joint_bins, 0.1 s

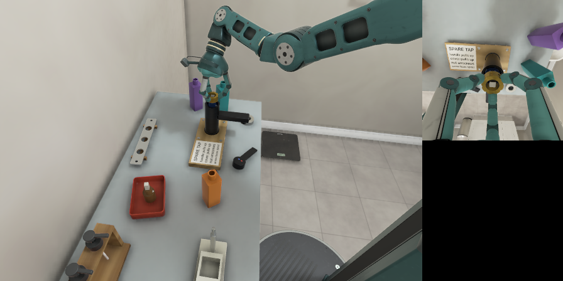R joints 8 45 50 39 -105 80, 593 -4 193, 0 -1 -100, 17 -99 0, 34, tips 0 -25 151, 22 13 151, -22 13 151. Torso joints 820. Base. Camera 90 520 713, 48 -50 -72, -71 -70 1

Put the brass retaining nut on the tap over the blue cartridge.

128 128 128 128 128 128 33 128 128 128 128 128 128 128 128 128 128 128 128 128
